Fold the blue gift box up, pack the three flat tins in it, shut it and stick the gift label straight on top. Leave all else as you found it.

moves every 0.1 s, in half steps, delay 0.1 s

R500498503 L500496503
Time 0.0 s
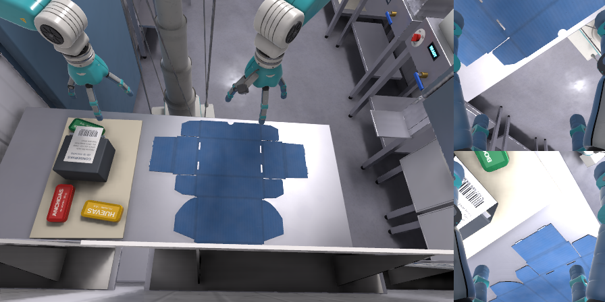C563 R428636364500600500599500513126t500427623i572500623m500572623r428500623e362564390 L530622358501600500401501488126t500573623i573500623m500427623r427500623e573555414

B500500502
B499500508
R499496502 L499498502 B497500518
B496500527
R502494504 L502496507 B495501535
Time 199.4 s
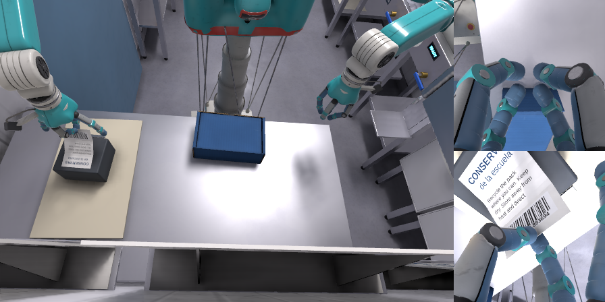C563 R413640338500600500505500600000t500500619i573500623m500509624r428500623e402568407 L585641360491599489574499433015t500514623i515500623m500486623r486500623e647578409

R499450465m500494496
R498446462m500492495e530490473
R498440462t500502500m500490494e535488472
R499438465e535490472
R499442473
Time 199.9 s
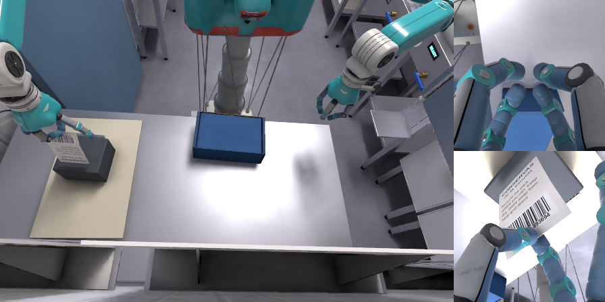C563 R413625327500600500505500600000t500501619i573500623m500509624r428500623e410566400 L585641360491599489574499433015t500514623i515500623m500486623r486500623e647578409

R497450482t500500499m500497499
R496470492m500495499
Rt500500498m500492498
R500498503t500500498m500490497
Rm500489495
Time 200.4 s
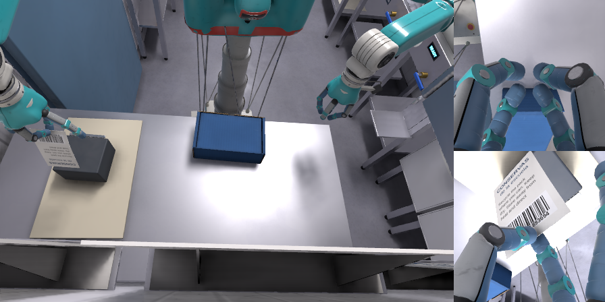C563 R412621325500600500505500600000t500499619i573500623m500507624r428500623e413565398 L585641360491599489574499433015t500514623i515500623m500486623r486500623e647578409

R507498504t500503499m500489494 L497496500
R549498510497500500500 L484498497502502504500
R595496518494500500500 L470500493504502508500
R618496524492500501500t500503499m500500499 L462502492505504510500
R619498527492502501500t500505498m500502499 L461502490505504510500
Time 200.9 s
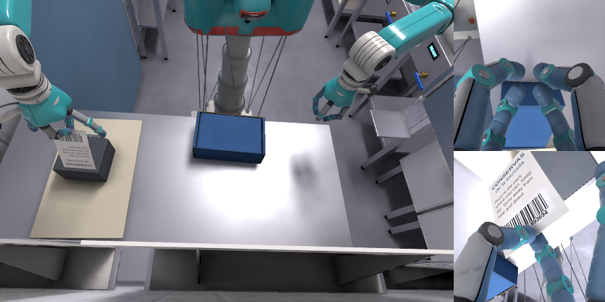C563 R430621328499600497505503600000t500499619i573500623m500507624r428500623e412561400 L580641359487599492573504432015t500514623i515500623m500486623r486500623e644580406

R614500529493502499500t500506498m500504499e513478500 L461502490505504510500
R616500530493500499500t500506498e522476495 L462500489504504511500
R616500530493500499500m500497497e527478489 L464500490504504511500
R616500533493500499500t500500499m500491496e534480484 L461502490505502510500
R619502536493500499500 L461502490505502510500
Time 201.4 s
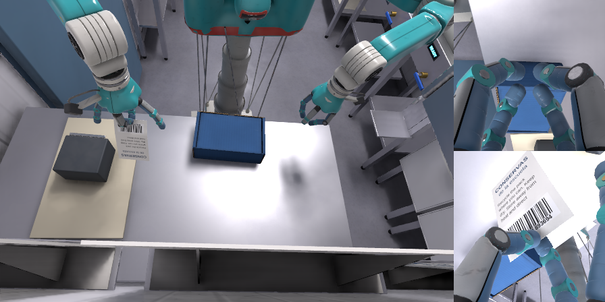C563 R461621336499599489505511599000t500504618i573500623m500512624r428500623e418555399 L569642356477597497570514430015t500514623i515500623m500486623r486500623e638583402

R624506539494500500500 L461502490504504511500
R633510544494500500500t500498501e564484471 L464502490504504511500
R639514552496502499500t500497501e578482469 L461502490505504510500
R637518555494502498500t500496501e587486472 L461500490505504510500
R627522555493500499500e590492474 L461502490504502511500
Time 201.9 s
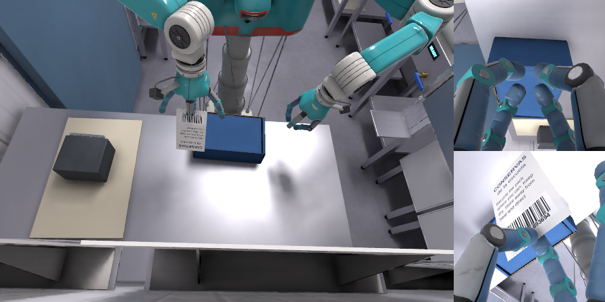C563 R496625348499599484506516598000t500499619i573500623m500509623r428500623e436551391 L558644353468595503566524428015t500514623i515500623m500486623r486500623e630588398

R611526552492500501500t500498501e586496479 L462502489504502511500
R592526546492500501500t500501501e577498487 L464502490504504511500
R561526539490500499500 L462502492504504511500
R531526532484500500500 L461502490504502511500
R512530526470500501500 L461500490505502510500
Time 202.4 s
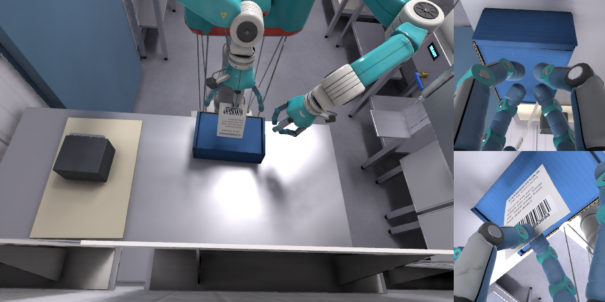C563 R517633359498597474506526596000t500498621i573500623m500508623r428500623e454550388 L548645350459591507561533428015t500514623i515500623m500486623r486500623e623592395

R503532524458500503500 L461502490505504510500
R499536523446500504500 L461502490504504511500
R500534518442500503500 L465502492502502510500
R501520511463500500500 L478500495502502507500
R502504504486502498500
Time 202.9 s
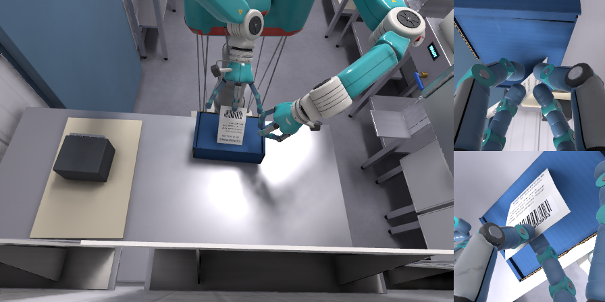C563 R518642363496578437504563577000t500498621i573500623m500508623r428500623e469549389 L539646347452587512555541428015t500514623i515500623m500486623r486500623e615596392

hold
hold
R498502496
R498508490500498500500
R498512496
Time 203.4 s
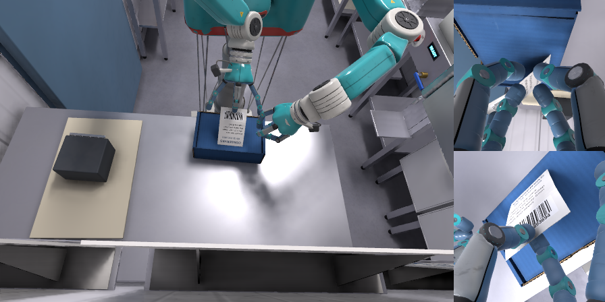C563 R518643361496577436505564577000t500498621i573500623m500508623r428500623e469550388 L538646347451586512555541427015t500514623i515500623m500486623r486500623e615596392

R500514506
R501520514
R500526521
R500526521
R502526520 L496498502
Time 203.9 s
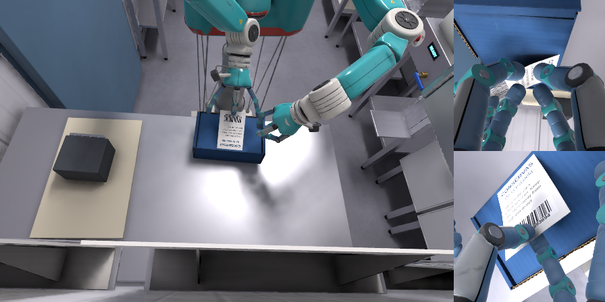C563 R518650365497577436505564577000t500498621i573500623m500508623r428500623e472555387 L538646347451587512555541428015t500514623i515500623m500486623r486500623e615596392

R501528517502500501500 L479506503
R501524514507500501500 L457514501
R499520510514500499500 L432528500498498499500
R499514504517500499500 L419538500
R499510502518500500500 L431540501
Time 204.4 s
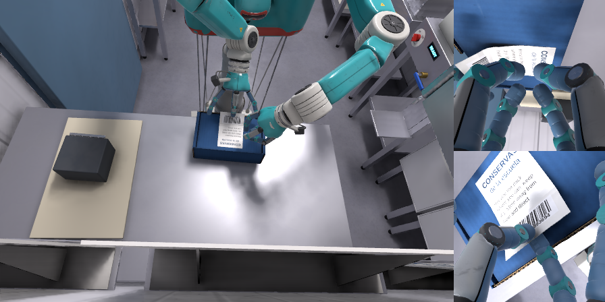C563 R518656367497583444504556583000t500497621i573500623m500508623r428500623e472559385 L523653347452587512556541428015t500514623i515500623m500486623r486500623e602599391

R499504502517500499500 L451538503
R500498503511500499500 L471540504
L483536504
L493522505
L496518505t500505502
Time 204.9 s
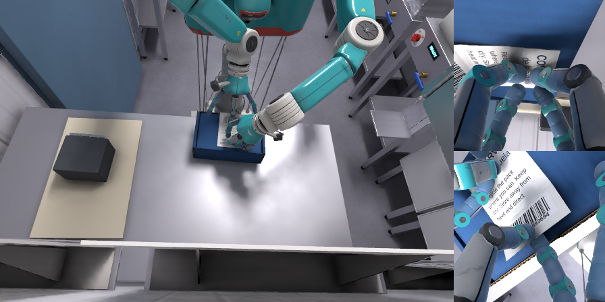C563 R518657368497587450505550586000t500497621i573500623m500508623r428500623e469559384 L518660347451587511556540428010t500509620i511500621m500486623r486500623e594604391

L496514505t500508504i504500502
Lt500509504i505500503
Rt500503498m500496498 Lt500511505i507500504
Rt500501499m500499499 Lt500512506
Rt500499500m500501500 Lt500513506i508500504
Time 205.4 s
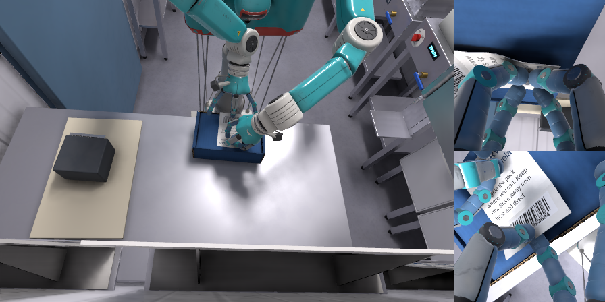C563 R518657368497587450505550586000t500498620i573500623m500508623r428500623e469559384 L517660347451587511556540428009t500509620i510500621m500486623r486500623e594604392

Rt500497501m500502500 Lt500515507i509500505
Rt500496501m500503500 Lt500516507i510500505
Rt500495500m500505500 Lt500517507i511500505
Rt500478501m500523499 Lt500518507i512500505
Rt500471502m500539498 Lt500519508i513500505
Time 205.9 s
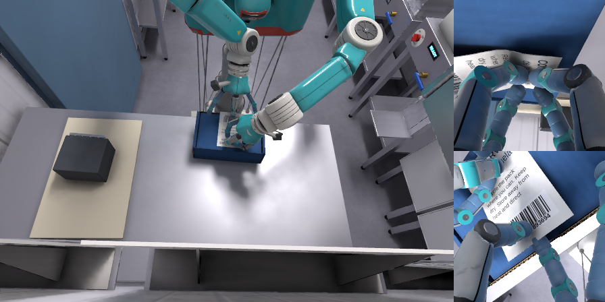C563 R518657368497586450505550586011t500489621i573500623m500513623r428500623e469559384 L517660347451587511556540428010t500509620i511500621m500486623r486500623e594604392

Rt500468502m500546495 Lt500520508i514500505
R501498508501500498500t500476501m500543493 Lt500521507i513500505
Rt500486500m500536492 Lt500521507
Rm500506501 Lt500521507i512500505
Rm500490505 Lt500522507
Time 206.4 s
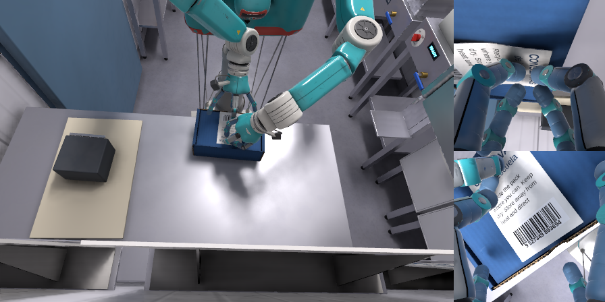C563 R518657368497586450505550586093t500455623i573500623m500561618r428500623e469559384 L517659347451586511556541427012t500511622i514500623m500486623r486500623e593604391

Rm500484506
Lt500523507
Ri499500500r501500500 Li513500504
Ri497500500r503500500
Ri495500500r505500500 Lt500524507
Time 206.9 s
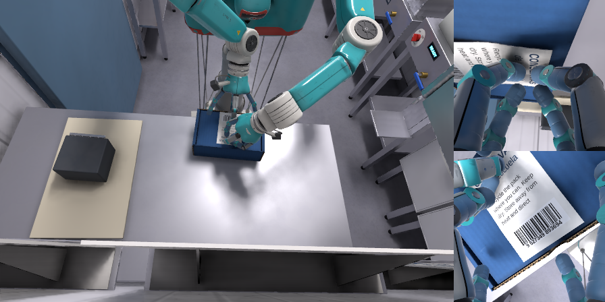C563 R518657368497587450505550586079t500454623i571500624m500547623r430500623e469559384 L517659347451586511555541427012t500512622i514500623m500486623r486500623e593604391

Ri494500500r506500500
Ri494500499r506500500 Li513500505
Ri494500499r506500500
Ri494500500r507500500 Lt500524507
Ri494500500r507500500
Ri493500500r507500500
